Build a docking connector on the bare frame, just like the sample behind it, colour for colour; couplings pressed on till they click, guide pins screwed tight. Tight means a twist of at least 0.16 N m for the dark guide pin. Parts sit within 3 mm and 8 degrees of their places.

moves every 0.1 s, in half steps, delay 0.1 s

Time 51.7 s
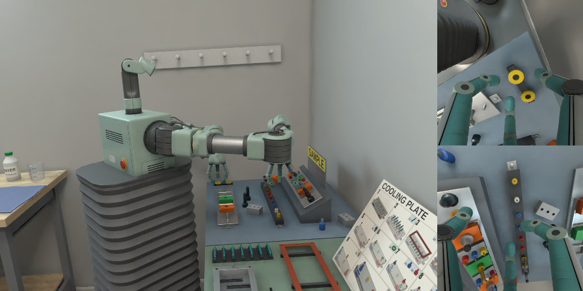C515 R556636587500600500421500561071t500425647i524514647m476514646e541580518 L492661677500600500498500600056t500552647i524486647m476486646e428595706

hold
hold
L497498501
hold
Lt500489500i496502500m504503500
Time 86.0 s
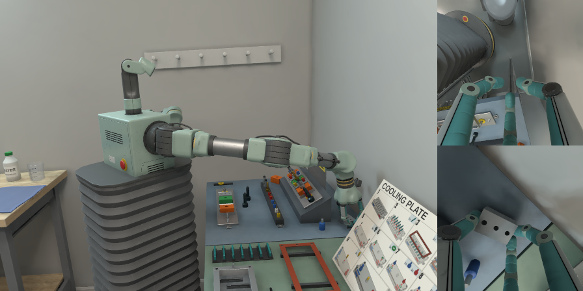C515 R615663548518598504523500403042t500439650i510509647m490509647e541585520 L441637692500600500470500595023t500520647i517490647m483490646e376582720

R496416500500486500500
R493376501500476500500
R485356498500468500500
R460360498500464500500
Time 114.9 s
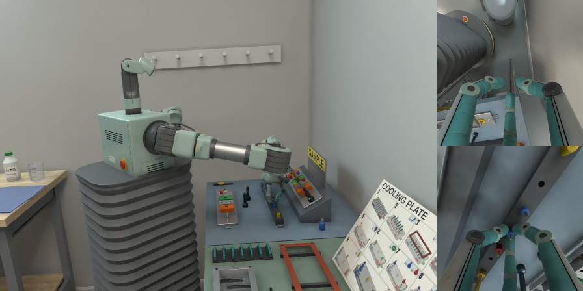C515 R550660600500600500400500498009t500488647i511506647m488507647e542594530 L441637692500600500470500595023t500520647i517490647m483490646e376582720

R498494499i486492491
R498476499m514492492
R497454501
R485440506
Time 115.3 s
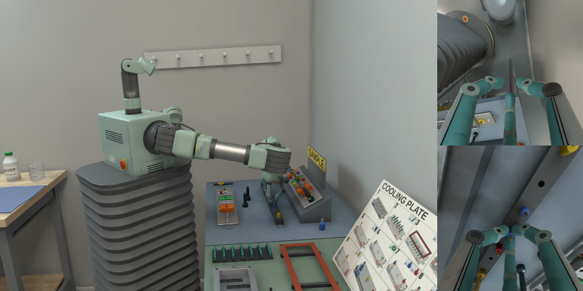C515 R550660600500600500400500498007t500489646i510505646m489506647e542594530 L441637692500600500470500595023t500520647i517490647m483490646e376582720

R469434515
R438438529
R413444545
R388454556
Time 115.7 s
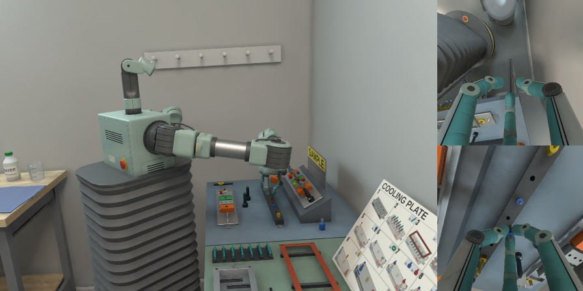C515 R547651602500600500400500499007t500489646i510505646m489506647e543589531 L441637692500600500470500595023t500520647i517490647m483490646e376582720

R375464563
R368476568
R366484567
R369496566
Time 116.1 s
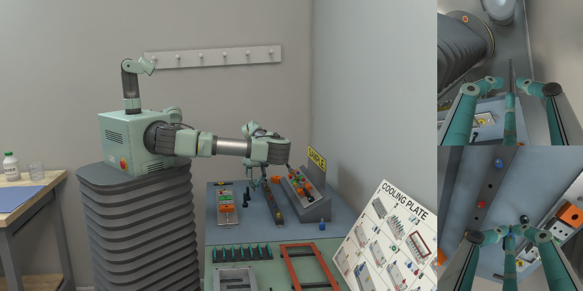C515 R529645611500600500400500498007t500489646i510505646m489506647e544589543 L441637692500600500470500595023t500520647i517490647m483490646e376582720

R378508562
R399522549
R425534536
R455532518
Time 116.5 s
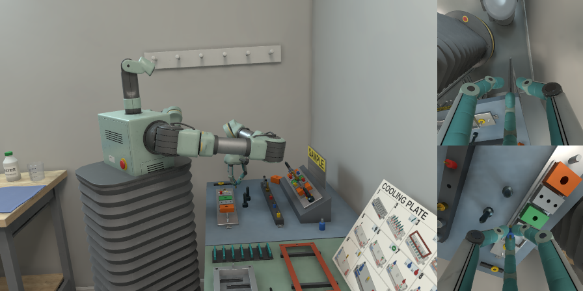C515 R510645622500600500400500498007t500489646i510505646m489506647e543592560 L441637692500600500470500595023t500520647i517490647m483490646e376582720

R477522508
hold
hold
R499500497
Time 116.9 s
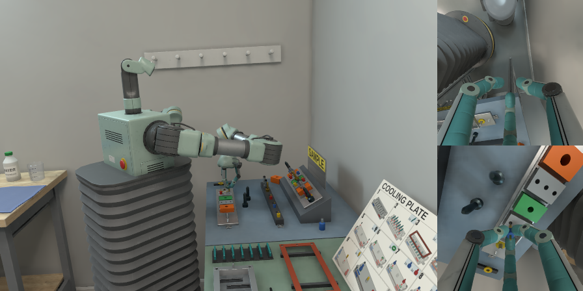C515 R505650624500600500400500498007t500489646i510505646m489506647e541596564 L441637692500600500470500595023t500520647i517490647m483490646e376582720

hold
Ri486493492m514491491
hold
hold
R501500498
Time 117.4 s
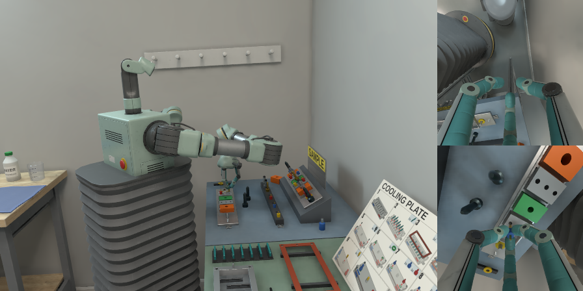C515 R505650624500600500400500498007t500489646i510506646m489506646e541596564 L441637692500600500470500595023t500520647i517490647m483490646e376582720

R501504498
R501508498
R499510497
R499512497
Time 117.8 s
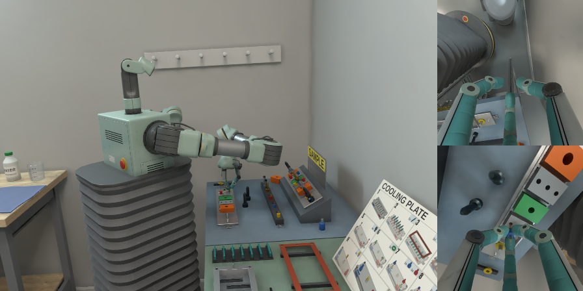C515 R505651624500600500400500498007t500489646i510506646m489506646e541597564 L441637692500600500470500595023t500520647i517490647m483490646e376582720

R499512497
R499514497
R499514497
R499514497
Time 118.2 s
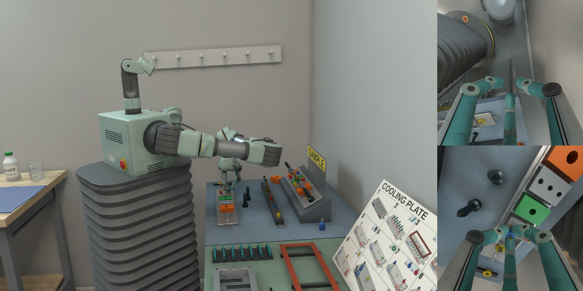C515 R505653624500600500400500498007t500489646i510506646m489506646e541598564 L441637692500600500470500595023t500520647i517490647m483490646e376582720

R499514497
R499512497
R499512497
R499508497
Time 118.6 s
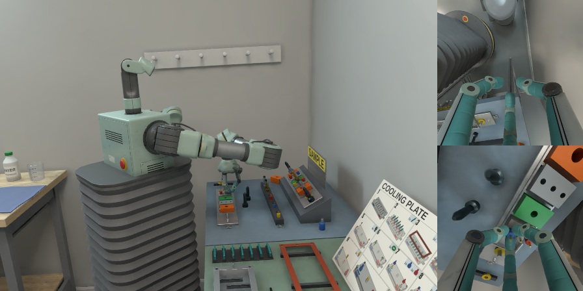C515 R505656624500600500400500498007t500489646i510506646m489506646e541600564 L441637692500600500470500595023t500520647i517490647m483490646e376582720

hold
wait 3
Rt500508496i489495494m510493494
Rt500503499i496498498m504498498
Rt500499500i501500500m499500500
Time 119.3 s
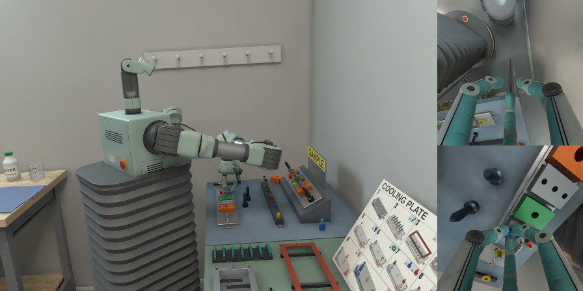C515 R505657624500600500400500498007t500489646i510506646m489506646e540601563 L441637692500600500470500595023t500520647i517490647m483490646e376582720

Rt500498500i502501500m498501500
Rt500497500i503502500m497502500
Rt500496500i503502500m497502500
Ri503502500m497502500
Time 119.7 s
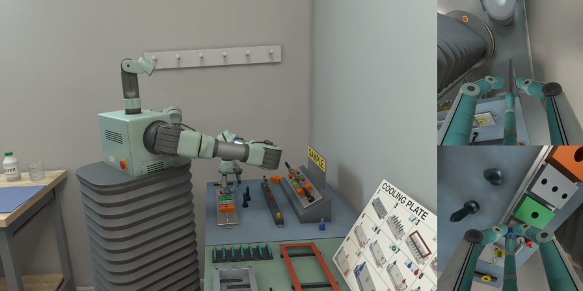C515 R505657624500600500400500498012t500486647i512507646m487507646e540601563 L441637692500600500470500595023t500520647i517490647m483490646e376582720

Ri503502500m497502500
R499496497i503502500m497502500
R499476497
R500454496m498501501
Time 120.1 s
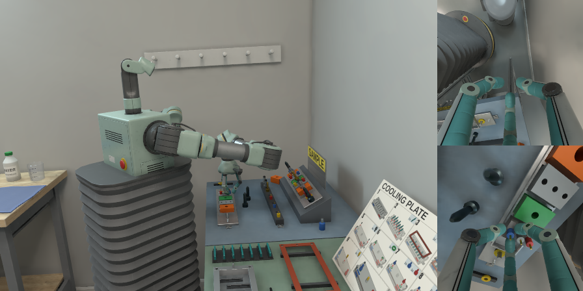C515 R505657624500600500400500498019t500483647i515508646m484509646e540601563 L441637692500600500470500595023t500520647i517490647m483490646e376582720

R511442481500506500500t500499500i500500501m501500501
R525442459500516500500
R548454426500532500500i499500500
R569464399500544500500
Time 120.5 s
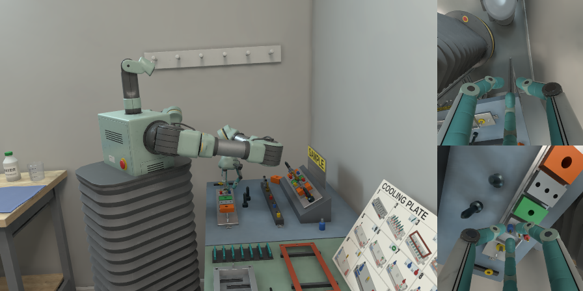C515 R506650622500600500400500501021t500483647i516509647m484510647e542596562 L441637692500600500470500595023t500520647i517490647m483490646e376582720

R583478377500554500500
R589486366500560500500
R591492363500562500500
R592496361498562499500
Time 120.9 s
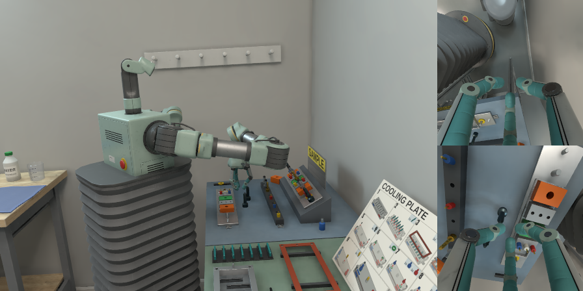C515 R518646606500600501403500526020t500482647i515509646m484509647e544593541 L441637692500600500470500595023t500520647i517490647m483490646e376582720

R592498361498562499500
R592502361498562499500
R594504362500562500500
R594506362500562500500
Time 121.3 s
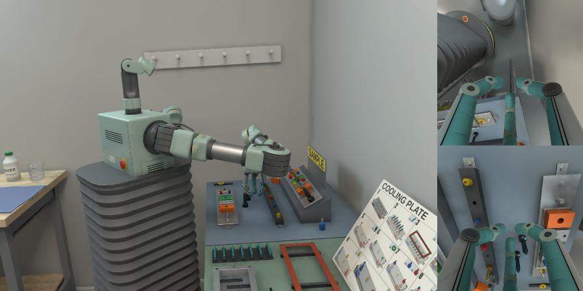C515 R532645585500600500417500556020t500482647i515509646m484509647e539591515 L441637692500600500470500595023t500520647i517490647m483490646e376582720

R594506365500562500500
R596508366498562499500
R605510375498562499500
R615512386498562499500
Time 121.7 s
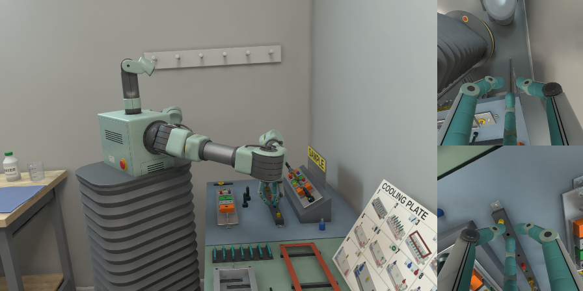C515 R547647564499600500440499580020t500482647i515509646m484509647e530586496 L441637692500600500470500595023t500520647i517490647m483490646e376582720

R628514407499562497500
R639514429499562497500
R642516460499560497500
R638520488498556499500
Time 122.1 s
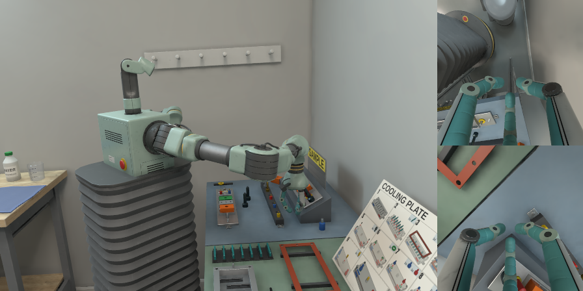C515 R566649548500600500470500595020t500482647i515509646m484509647e526584491 L441637692500600500470500595023t500520647i517490647m483490646e376582720

R614520509500542500500
R586520519498528499500
R550512517499514497500
R523506513
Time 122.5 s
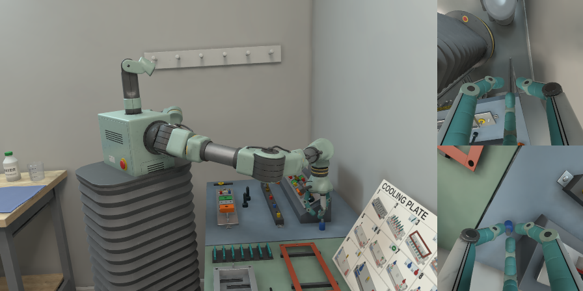C515 R586653547499600500495500600020t500482647i515509646m484509647e532589501 L441637692500600500470500595023t500520647i517490647m483490646e376582720

hold
hold
hold
R497498501500500500500
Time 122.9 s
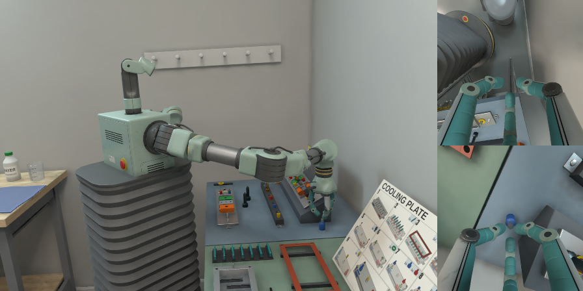C515 R589654548500600500498500600020t500482647i515509646m484509647e534590504 L441637692500600500470500595023t500520647i517490647m483490646e376582720

hold
hold
Rt500493500i506503500m494503500
hold
hold
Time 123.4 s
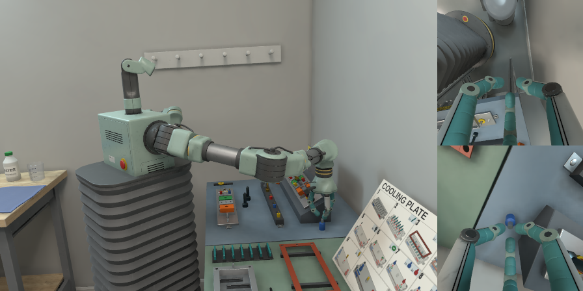C515 R589654549500600500498500600023t500481647i516510646m483510647e534590504 L441637692500600500470500595023t500520647i517490647m483490646e376582720

hold
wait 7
R497494501
hold
hold
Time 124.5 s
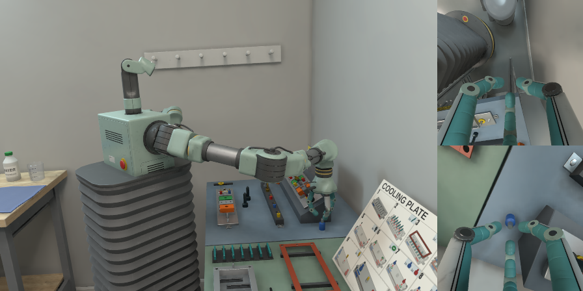C515 R589654549500600500498500600033t500475647i521512646m479513647e534590504 L441637692500600500470500595023t500520647i517490647m483490646e376582720

hold
hold
R494512499
R493526496
R493540496
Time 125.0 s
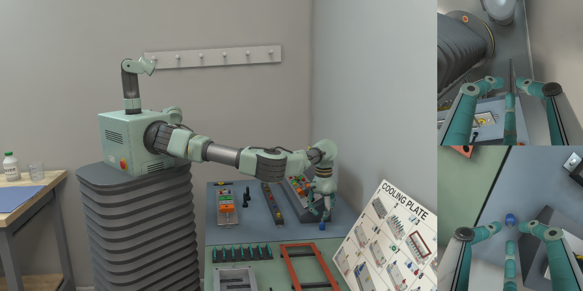C515 R589655549500600500498500600033t500475647i521512646m479513647e534590504 L441637692500600500470500595023t500520647i517490647m483490646e376582720

R497544498
R496544500
R497538501
R497526501
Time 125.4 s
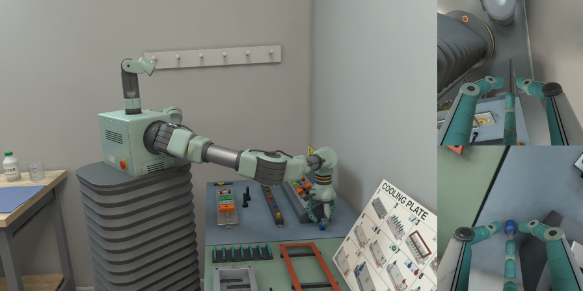C515 R588662548500600500498500600033t500475647i521512646m479513647e534593504 L441637692500600500470500595023t500520647i517490647m483490646e376582720

hold
hold
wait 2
Rt500505500i496498500m505497500
hold
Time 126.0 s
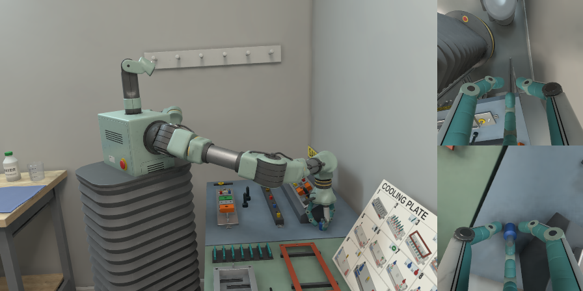C515 R588664548500600500498500600033t500475647i521512646m479513647e533594505 L441637692500600500470500595023t500520647i517490647m483490646e376582720

Rt500505500i496498500m505497499
Rt500505500i496498500m506497499
Rt500505500i496498500m505497500
Rt500505500i496498500
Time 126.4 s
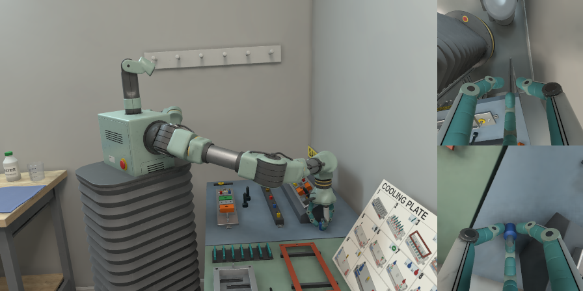C515 R588664548500600500498500600021t500482647i517510647m484509647e533594505 L441637692500600500470500595023t500520647i517490647m483490646e376582720

Rt500506497i493496496m507496496
Rt500517490i479487486m521487485
Rt500527482i468481473m533481472
Rt500527482i467481473m533481472
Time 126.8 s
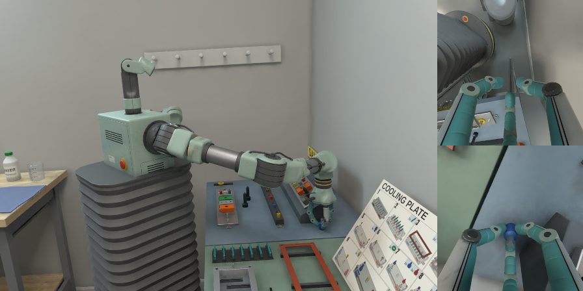C515 R588664548500600500498500600016t500484646i515509646m487508646e533594505 L441637692500600500470500595023t500520647i517490647m483490646e376582720

R497494501t500521488i474485482m526484481
R497490501i475485483m525484482
R488472500500498500500
R473444499500492500500
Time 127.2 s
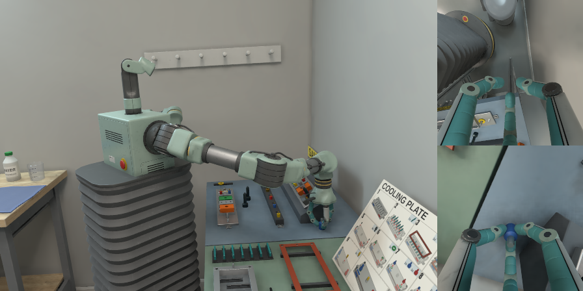C515 R588664548500600500498500600015t500485646i514509646m487508646e534594505 L441637692500600500470500595023t500520647i517490647m483490646e376582720

R443422503500484500500
R407412510500476500500
R377418523500470500500
R359432542500466500500t500523486i471483479m528482478
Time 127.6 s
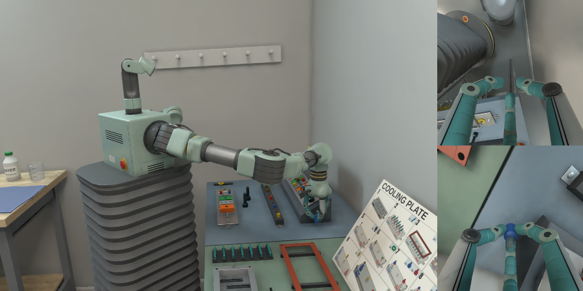C515 R582655549500600500492500600015t500485646i514508646m487508646e532590500 L441637692500600500470500595023t500520647i517490647m483490646e376582720

R354448565500464500500t500526484i468482475m531480474
R360462586502464501500t500528481i466480471m534479470e507492508
R369470606501464503500
R380478620501464503500
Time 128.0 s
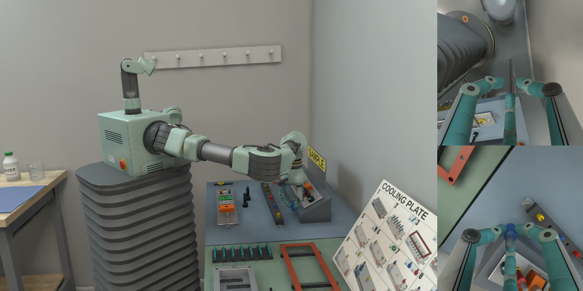C515 R561646557501600500474500596015t500485646i514509645m487508646e529585494 L441637692500600500470500595023t500520647i517490647m483490646e376582720

R390482631499464502500t500528482
R397486637500464500500t500526484i468481475m531480473
R404490641500464500500t500520489i474485482m525483481
R405494644500464500500i475485482
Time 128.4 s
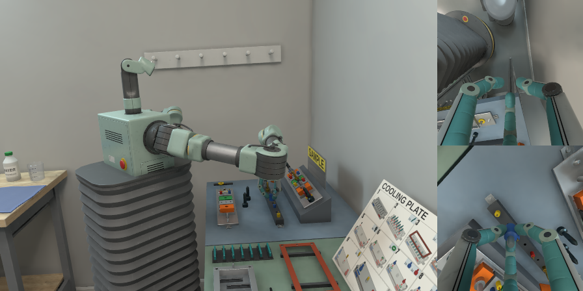C515 R544643576500600500456500590015t500485646i514509645m487508646e535589506 L441637692500600500470500595023t500520647i517490647m483490646e376582720

R408498643500464500500m525484481
R408500643502464501500
R410502644502466501500
R408506643502464501500
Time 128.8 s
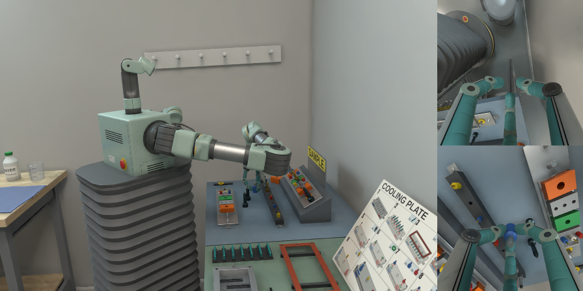C515 R530643598501600500439501579015t500485646i514509646m487508646e542593530 L441637692500600500470500595023t500520647i517490647m483490646e376582720

R408510643500464500500
R408516643500464500500
R409520642500464500500
R412526641503466499500
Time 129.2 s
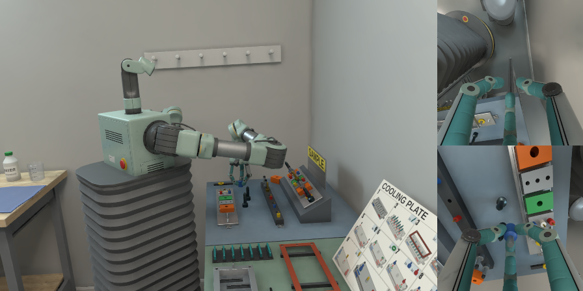C515 R516645621500600499425500566015t500485646i514509646m487508646e542596557 L441637692500600500470500595023t500520647i517490647m483490646e376582720

R418536626502468501500
R431544606502474501500t500523486i472483479m528482477
R452544574502482501500t500526484i469482476m531480474
R472534542t500528481i466480472m534479470
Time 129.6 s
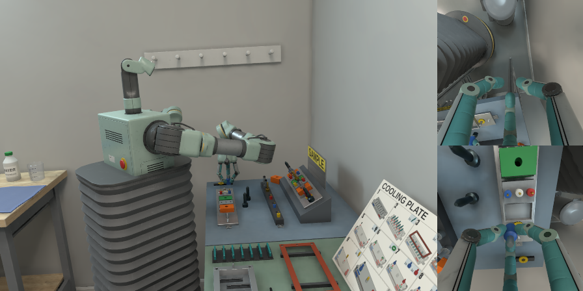C515 R503650641500600499415500552015t500485646i514508646m487508646e536599580 L441637692500600500470500595023t500520647i517490647m483490646e376582720

R488520516
hold
hold
hold
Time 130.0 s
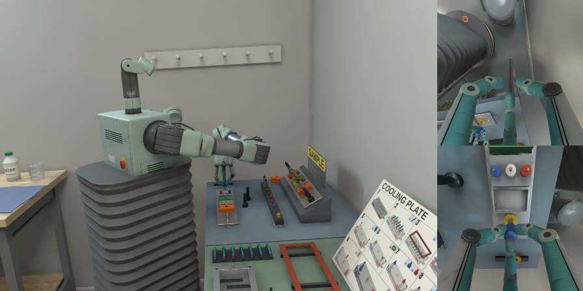C515 R500655647500600500413500549015t500485646i514509645m487508646e533602585 L441637692500600500470500595023t500520647i517490647m483490646e376582720

hold
R499498497501500498500
hold
R498500495
R499502490
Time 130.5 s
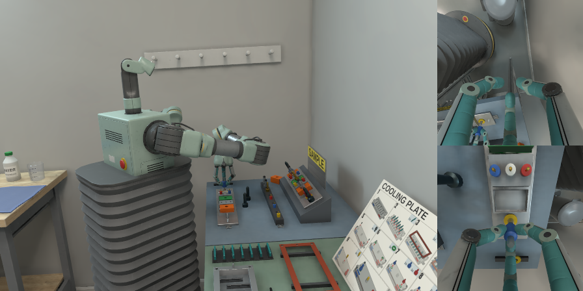C515 R500655647500600500413500549015t500485646i514509645m487508646e533602585 L441637692500600500470500595023t500520647i517490647m483490646e376582720

R499504490
hold
R500504496
R500506496
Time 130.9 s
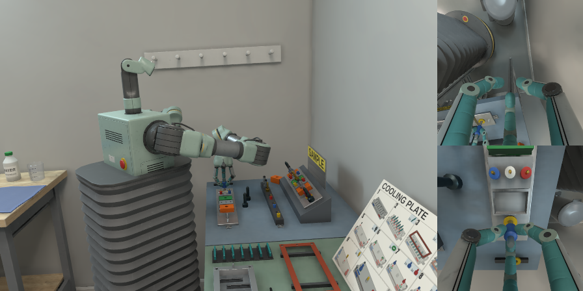C515 R500656646500600500413500549015t500485646i514509645m487508646e533602584 L441637692500600500470500595023t500520647i517490647m483490646e376582720

R499508497
R499510497
R499512497
R499512497
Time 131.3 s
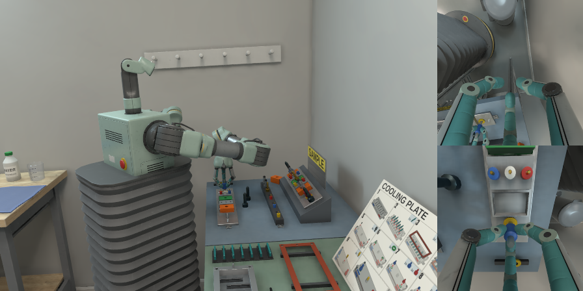C515 R500657646500600500413500549015t500485646i514509645m487508646e533603584 L441637692500600500470500595023t500520647i517490647m483490646e376582720

R499512497
R499512497e500502500
R499516497e502496501
R500518496e502496501
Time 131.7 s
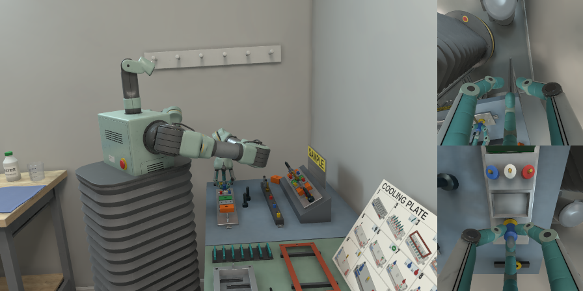C515 R500659646501600501413500549015t500485645i514509645m487508646e532604584 L441637692500600500470500595023t500520647i517490647m483490646e376582720

R500520496
R500518496
R500522496
R500526496
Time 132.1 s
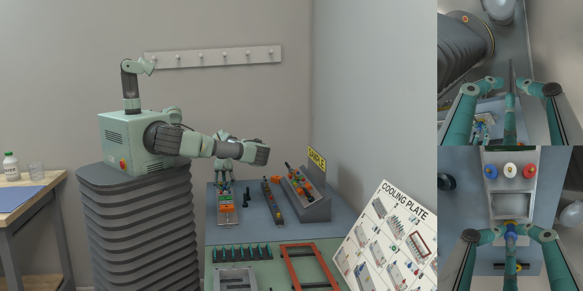C515 R500660646501600501413500549015t500485645i514509645m487508645e533603584 L440637692500600500470500595023t500520647i517490647m483490646e376582720

R500528496
R500532496
R500526496
R500526496
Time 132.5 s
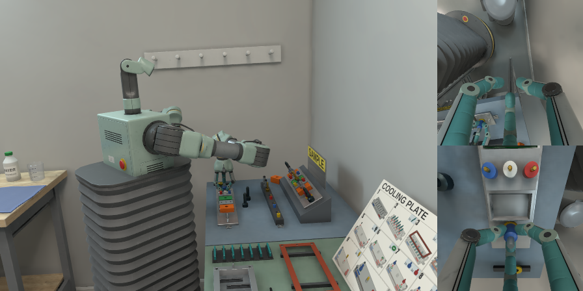C515 R500662646501600501413500549014t500485645i514509645m488508645e532604584 L440637692500600500470500595023t500520647i517490647m483490646e376582720

Rt500528482m533480472
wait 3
R500512496
R500502496
R500496496
